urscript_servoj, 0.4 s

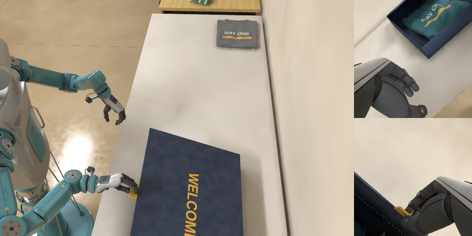R joints 23 78 -43 133 -24 -69 98, 496 -383 256, 70 -22 -68, 65 -21 73, 1, tips 15 37 124, 21 54 124, 4 53 124. L joints 51 18 -42 108 41 -104 36, 454 70 187, -28 0 -96, -90 36 26, 28, tips 15 -25 124, 21 -68 125, 4 -69 125. Torso joints 347. Base. Camera 508 -1208 1434, 14 69 -71, 97 -22 -3
servoj([0.4006, 1.3535, -0.7589, 2.3219, -0.4157, -1.2025, 1.7124]) # right
rq_move(251) # right
set_thumb([0.015, 0.037, 0.124]) # right
set_index([0.021, 0.054, 0.124]) # right
set_middle([0.004, 0.053, 0.124]) # right
servoj([0.8878, 0.3162, -0.7401, 1.8936, 0.7235, -1.8120, 0.6321]) # left
rq_move(179) # left
set_thumb([0.015, -0.025, 0.124]) # left
set_index([0.021, -0.068, 0.125]) # left
set_middle([0.004, -0.069, 0.125]) # left
set_torso([0.347])
set_base([0.000, 0.000, 0.0000])

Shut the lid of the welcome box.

servoj([0.2930, 1.2860, -0.8440, 2.2506, -0.6741, -1.2258, 1.8403]) # right
rq_move(255) # right
set_thumb([0.015, 0.048, 0.121]) # right
set_index([0.020, 0.053, 0.124]) # right
set_middle([0.004, 0.050, 0.124]) # right
servoj([0.8894, 0.3150, -0.7400, 1.8933, 0.7238, -1.8134, 0.6326]) # left
set_middle([0.003, -0.069, 0.125]) # left
set_base([0.000, 0.000, -0.0002])
